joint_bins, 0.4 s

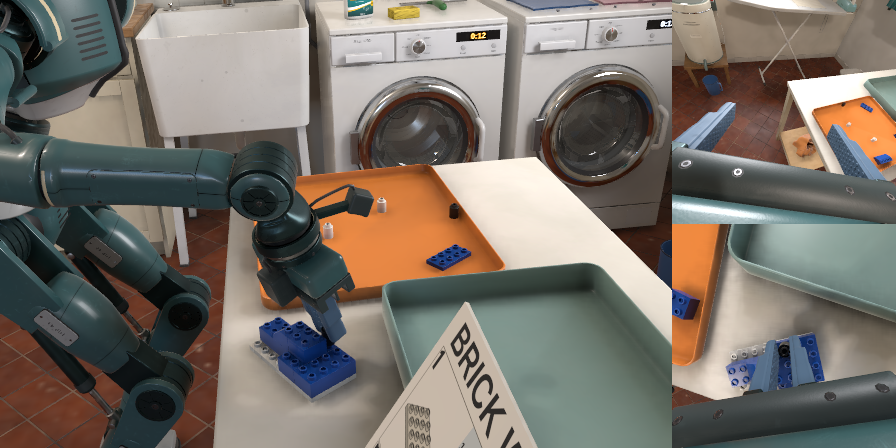R joints 50 74 -53 74 -88 71 -41, 485 -522 55, 26 18 -95, 58 -81 1, 14. L joints 5 97 25 131 -93 54 30, 442 282 379, 82 -29 -50, -35 -93 -4, 110. Torso joints 341. Base. Camera 494 -1158 510, 1 89 -46, 100 -3 -5

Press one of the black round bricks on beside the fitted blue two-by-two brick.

125 127 127 127 129 124 127 1 128 129 128 128 128 128 128 255 128 128 128 128
